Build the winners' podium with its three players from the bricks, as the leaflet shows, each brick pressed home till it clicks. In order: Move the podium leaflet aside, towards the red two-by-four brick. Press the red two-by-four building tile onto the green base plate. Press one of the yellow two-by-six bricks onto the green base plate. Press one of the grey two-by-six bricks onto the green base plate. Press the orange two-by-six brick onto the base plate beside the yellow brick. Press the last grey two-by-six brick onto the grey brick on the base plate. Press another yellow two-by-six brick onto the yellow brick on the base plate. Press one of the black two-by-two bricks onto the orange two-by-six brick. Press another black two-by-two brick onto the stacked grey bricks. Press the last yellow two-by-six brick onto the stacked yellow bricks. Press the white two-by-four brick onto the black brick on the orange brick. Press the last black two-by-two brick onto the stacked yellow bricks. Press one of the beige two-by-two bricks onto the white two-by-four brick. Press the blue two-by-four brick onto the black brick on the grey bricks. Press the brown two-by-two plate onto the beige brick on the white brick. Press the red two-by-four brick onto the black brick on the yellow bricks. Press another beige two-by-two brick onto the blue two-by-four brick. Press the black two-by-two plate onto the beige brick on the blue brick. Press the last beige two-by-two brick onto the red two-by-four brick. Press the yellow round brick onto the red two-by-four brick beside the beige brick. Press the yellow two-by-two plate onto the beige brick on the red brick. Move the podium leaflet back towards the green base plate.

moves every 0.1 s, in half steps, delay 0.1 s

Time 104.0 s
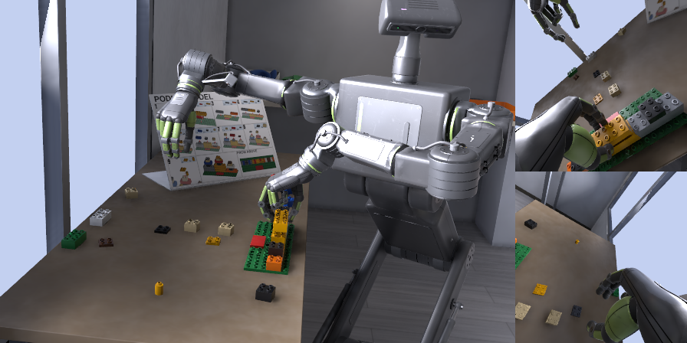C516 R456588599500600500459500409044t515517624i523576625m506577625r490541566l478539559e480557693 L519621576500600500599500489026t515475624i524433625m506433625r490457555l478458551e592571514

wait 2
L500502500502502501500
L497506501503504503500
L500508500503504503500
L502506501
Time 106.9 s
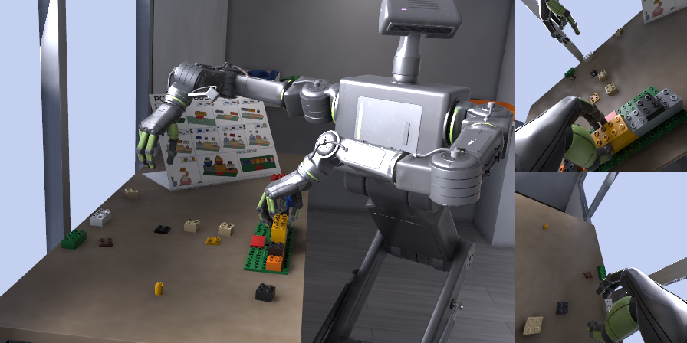C516 R440599600500600500427500432044t515517624i523576625m506577625r490541566l478539559e477560689 L518625577499600502599501487030t515477624i524431625m506432624r490457556l478458551e594574514

R429548505499556502500 L501458490t500506500m500492501r500501504l500501503
R427548506502554501500 L497450463500502500500t500504500r500502507l501502506
R429548507502554501500e475528452 L494456433500506500500r500500504l500501503
R429548505501556503500e478524451 L489476410500506500500r500500503
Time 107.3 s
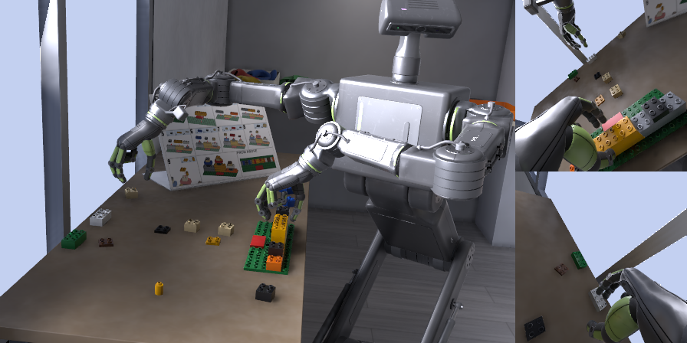C516 R424610601501600500406501466044t515517624i523576625m506577625r490541566l478539559e472566680 L517617571499600502599501486045t515483624i524424625m506423625r490459561l479460555e598568511

R429544505501554504500 L487496401500506500500r500500502l500500502
R439544506501546503500 L488506400498508499500l501501502
R452542506500538500500 L488506400497508501500r500500502l501500502
R469534505499526502500 L488506400499508502500r500500502l500500502
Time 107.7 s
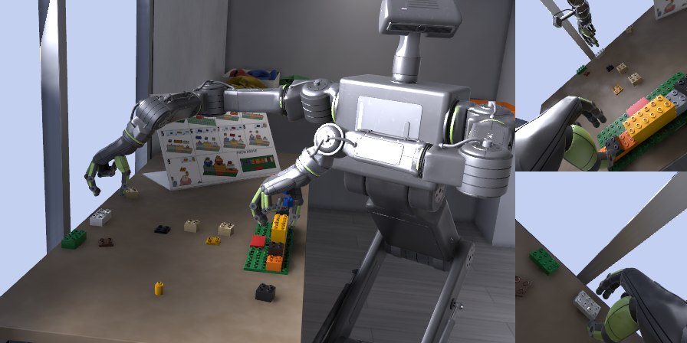C516 R410620602500600500400500502044t515517624i523576625m506577625r490541566l478539559e469572669 L515616550500600501598500480045t515483624i524424625m506423625r490459564l479461558e606568507

R484522503501514503500 L488508400500506500500r500501501
R496510501501506503500 L490508400498506499500r500501501l500500501
L490506400497508501500e500506500
L491506411e497506501
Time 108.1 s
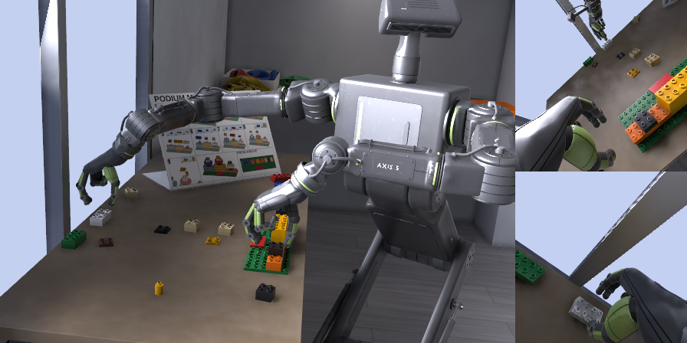C516 R406625603500600501401499512044t515517624i523576625m506577625r490541566l478539559e468574667 L512618528500600501597500475045t515483624i524424625m506423625r490460566l478461560e609570506

L491504428499506502500e492508504
R502496501 L495504450
L498502468
L501500484
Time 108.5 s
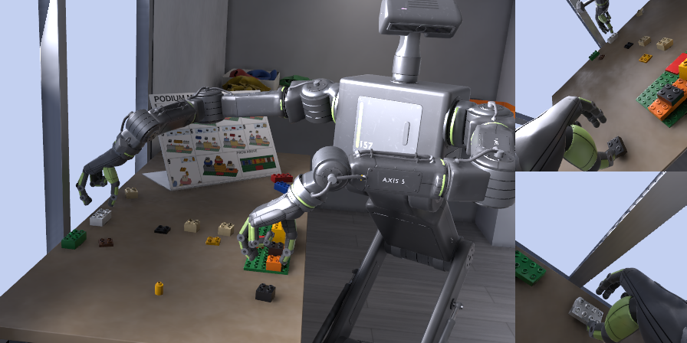C516 R406625603499600501401499512044t515517624i523576625m506577625r490541566l478539559e468574667 L510620514500600501596500472045t515483624i524424625m506423625r490460566l479461560e608571507

hold
hold
hold
hold
hold
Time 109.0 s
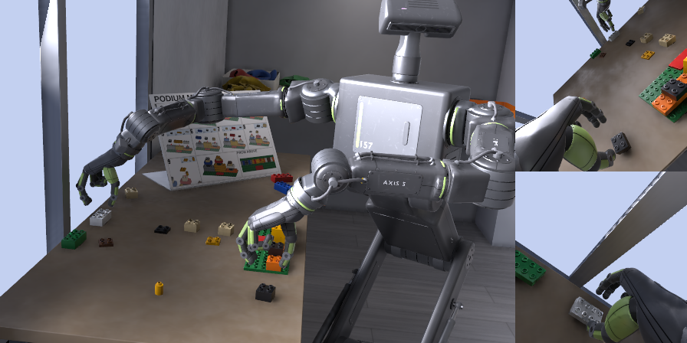C516 R406625603499600501401499512044t515517624i523576625m506577625r490541566l478539559e468574667 L510620513500600501596500472045t515483624i524424625m506423625r490460566l479461560e608571507

R503496499
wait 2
R502496501
hold
R502498501t500504500i500497500m500496500
R506512500498502499500t500505500i500498500m500498500r500500499
R509528497t500503500i500497500m500497500
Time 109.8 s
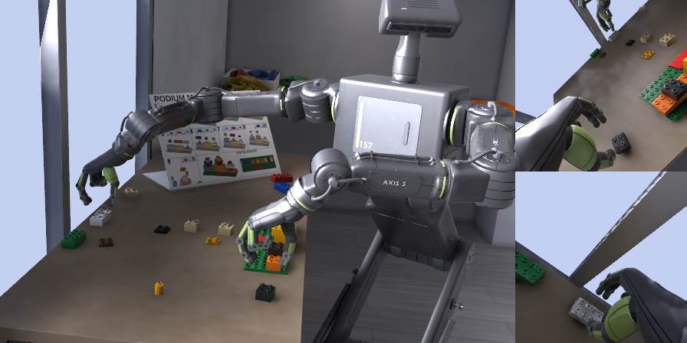C516 R406626603500600500401500513040t515520624i523574625m506574625r490541566l478539559e468574667 L510620513500600501596500472045t515483624i524424625m506423625r490460566l479461560e608571507

R509534497t500506499i500497500m500498500l501501500
R506530500t500499500i500501500m501500500
R504518501t500506499i500498500m500497500l500500499
R502510501t500503500i501496500m500496500l500500501
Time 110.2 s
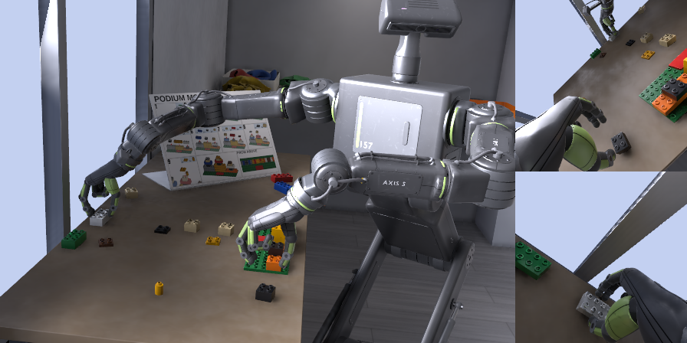C516 R407632602500600500401500513036t515523624i523573625m506573625r490541566l479539559e469576666 L510620513500600501596500472045t515483624i524424625m506423625r490460566l479461560e608571507

Ri500496500r500500501
R502500501t500502500i500496500m500496500l500500501
Rt500501500i500499500m500499500
Rt500509498i500496499m500496499r500500498l500500498
Rt501516496i499493499m500493498r500500497l501500497
Rt501518495i499492498m500492497
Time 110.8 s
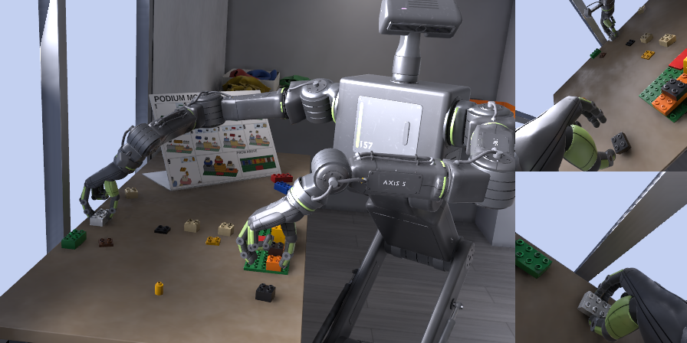C516 R407633602500600500401500513028t515526624i524569625m506569625r490541565l478539559e469576666 L510620513500600501596500472045t515483624i524424625m506423625r490460566l479461560e608571507

Rt502518495i499491498m500491497r500500497l501501497
Ri499490498r500500497
Rl501500498
Rt502518495i499491498r500500497l500500498
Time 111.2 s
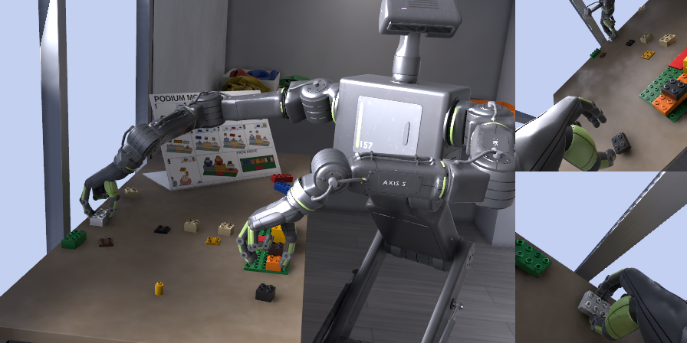C516 R407633602500600500401500513026t515527624i524568625m506568625r490540561l479540555e469576666 L510620513500600501596500472045t515483624i524424625m506423625r490460566l479461560e608571507

hold
R504494499r500501497l500500498
R510478495500498500500
R520462483500494500500r500501497l500501498
R544462461500486500500
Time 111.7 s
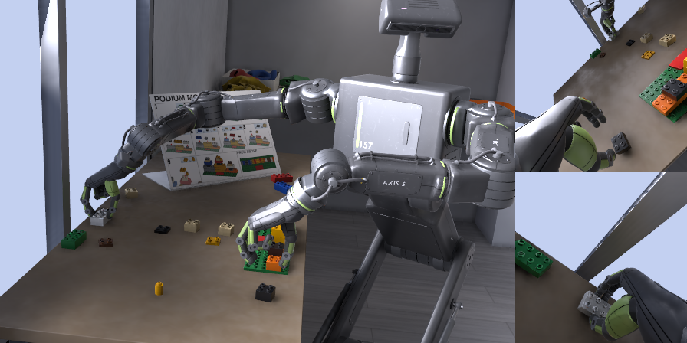C516 R408631601500600500401500512026t515527624i524568625m506568625r490541558l479540553e468575666 L510620513500600501596500472045t515483624i524424625m506423625r490460566l479461560e608571507

R569476440500478500500
R582486427500472500500r500501499l500501499
R584492426500470500500 L502498501
R588496429500464500500e495506475
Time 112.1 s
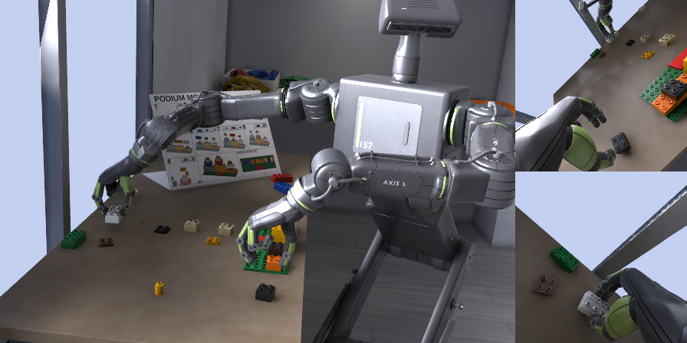C516 R422627588500600500400500495026t515527624i524568625m506568625r490542556l478541551e468577663 L510620513500600501596500472045t515483624i524424625m506423625r490460566l479461560e608571507

R589498432500458500500
R585498439499450497500
R579502450499442497500
R569504461498440499500
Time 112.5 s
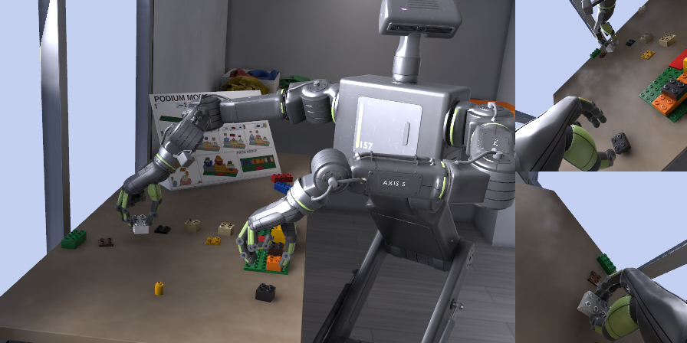C516 R440627574500600500407500462026t515527624i524568625m506568625r490542556l478542551e468578660 L510620513500600501596500472045t515483624i524424625m506423625r490460566l479461560e608571507

R560506471500440500500
R553506479500440500500
R547506484498440499500
R543506489499440497500
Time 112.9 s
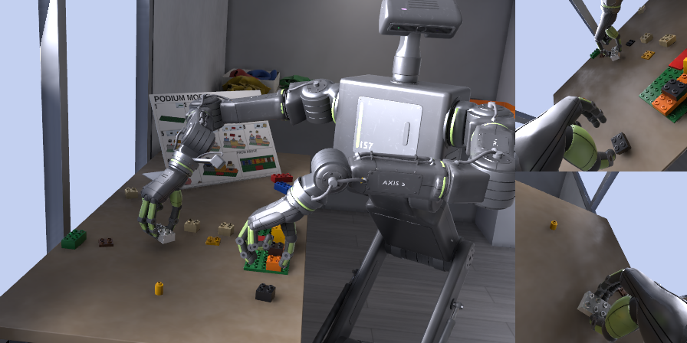C516 R452629568500600500433500426026t515527624i524568625m506568625r490542556l478542551e468578663 L510620513500600501596500472045t515483624i524424625m506423625r490460566l479461560e608571507

R543506491501440498500
R545504491500440500500
R545500491498440499500
R547496490498438499500e497492495
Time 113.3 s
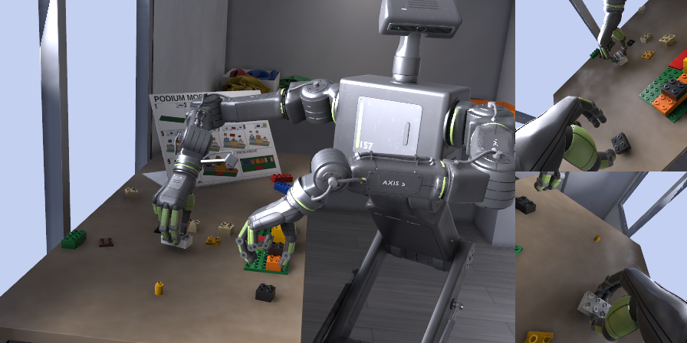C516 R462630565500600501472501404026t515527624i524568625m506568625r490542556l478542551e468577664 L510620513500600501596500472045t515483624i524424625m506423625r490460566l479461560e608571507

R550492489498438499500
R554488488500440500500
R559486487500440500500
R561482486500438500500
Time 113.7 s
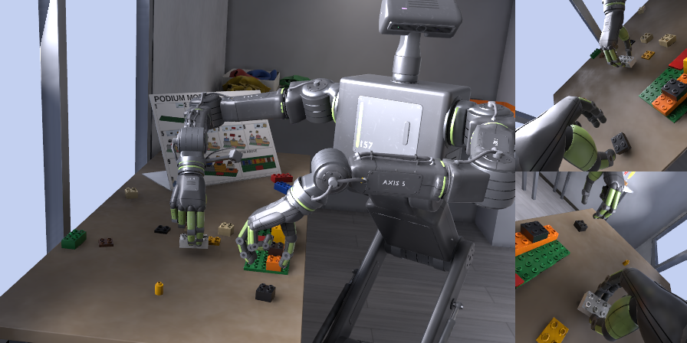C516 R472629563500600500516500401026t515527624i524568625m506568625r490542556l478542551e467577660 L510620513500600501596500472045t515483624i524424625m506423625r490460566l479461560e608571507

R563478487500438500500
R564474485500440500500
R566472483500440500500
R570470485498440499500
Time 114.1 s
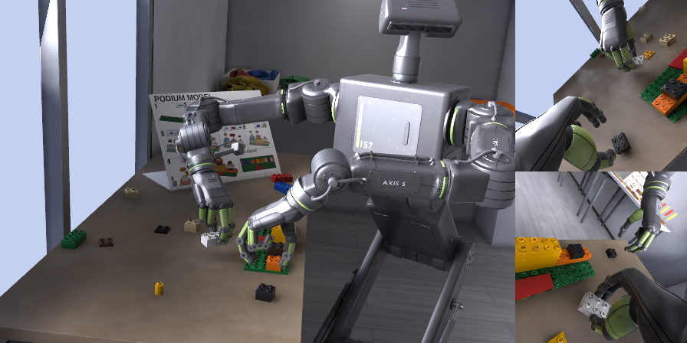C516 R485625559500600500558500419026t515527624i524568625m506568625r490542556l478542551e467579650 L510620513500600501596500472045t515483624i524424625m506423625r490460566l479461560e608571507

R573468483500440500500
R573466483500440500500
R573468483500440500500e507496420
R570474485500442500500
